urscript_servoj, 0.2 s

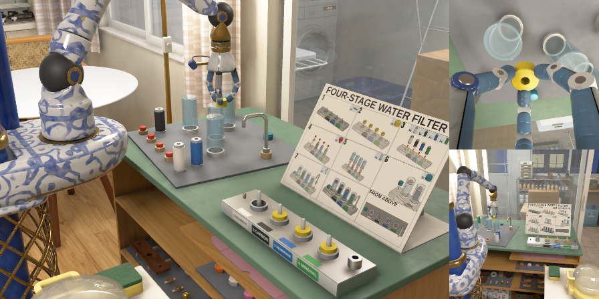R joints -21 31 -37 101 23 55 -72, 520 -57 178, 0 1 -100, 69 72 1, 27, tips 0 -20 146, 19 11 146, -19 11 146. Torso joints 535. Base. Camera -335 -1366 659, 51 77 -38, 83 -55 -1
servoj([-0.3607, 0.5497, -0.6474, 1.7627, 0.4060, 0.9627, -1.2597])
rq_move(207)
set_thumb([0.000, -0.020, 0.146])
set_index([0.019, 0.011, 0.146])
set_middle([-0.019, 0.011, 0.146])
set_torso([0.535])
set_base([0.000, 0.000, 0.0000])

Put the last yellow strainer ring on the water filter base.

servoj([-0.2597, 0.5251, -0.6567, 1.8026, 0.3942, 0.9475, -1.4026])
rq_move(234)
set_thumb([0.000, -0.009, 0.141])
set_index([0.004, 0.001, 0.138])
set_middle([-0.003, 0.003, 0.139])
